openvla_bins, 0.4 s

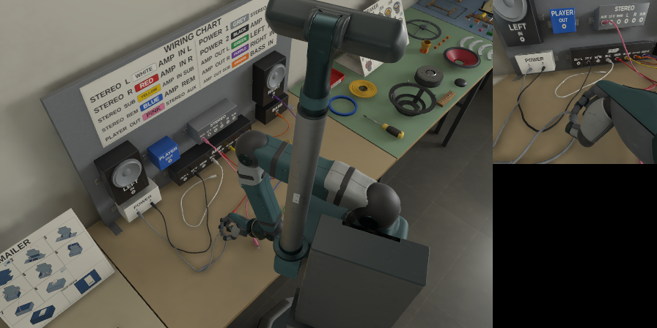R -92 253 1472, -67 62 40, -31 -73 61, 0, tips 18 39 107, 19 52 108, 7 44 66. Base. Camera 1326, 0 -64 -77

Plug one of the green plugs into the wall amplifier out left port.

132 131 153 128 133 133 1 128 128 128 128 128 128 128 128 128 128 128 128
